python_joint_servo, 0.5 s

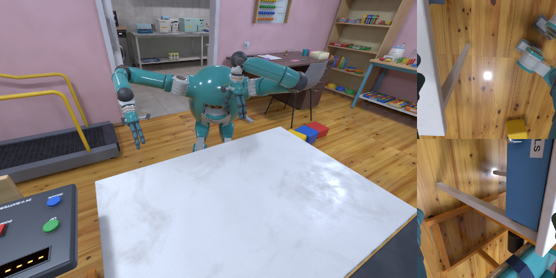R joints 126 115 -85 113 105 -45 -4, 591 -363 757, 57 31 -76, 66 37 65, 126, tips 0 -76 146, 12 77 146, -12 77 146. L joints 146 59 -63 111 -61 106 -60, 425 70 863, 0 0 -100, -87 -49 0, 126, tips 0 75 146, 12 -74 146, -12 -74 146. Torso joints 176. Base. Camera 1321 -59 1279, -83 1 -55, -1 100 3
right.servo_j([2.193, 2.001, -1.491, 1.980, 1.835, -0.783, -0.062])
right.gripper.move(0.126)
right.move_thumb(0.000, -0.076, 0.146)
right.move_index(0.012, 0.077, 0.146)
right.move_middle(-0.012, 0.077, 0.146)
left.servo_j([2.548, 1.031, -1.108, 1.946, -1.071, 1.842, -1.044])
left.gripper.move(0.126)
left.move_thumb(0.000, 0.075, 0.146)
left.move_index(0.012, -0.074, 0.146)
left.move_middle(-0.012, -0.074, 0.146)
torso.move(0.176)
base.move(0.000, 0.000, 0.000)

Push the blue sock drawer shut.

right.servo_j([2.197, 2.005, -1.485, 1.980, 1.845, -0.796, -0.068])
right.move_thumb(0.000, -0.075, 0.145)
right.move_index(0.012, 0.074, 0.146)
right.move_middle(-0.012, 0.074, 0.147)
left.servo_j([2.549, 1.031, -1.108, 1.947, -1.071, 1.842, -1.043])
left.move_index(0.012, -0.074, 0.147)
